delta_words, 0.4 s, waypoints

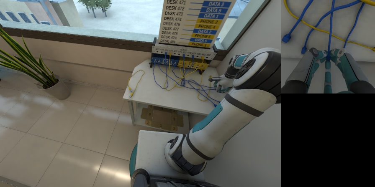R 606 566 441, 22 98 -3, 86 -18 48, 17, tips 0 -13 145, 14 -3 146, 8 10 147, -15 18 145, -11 -4 146. Base. Camera 616, 0 81 59, 100 0 0

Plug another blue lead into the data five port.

R left 11 up 7 near 1 ccw 1 close 15t500509495i486503492m489486490r508490493l515505490 B500500500
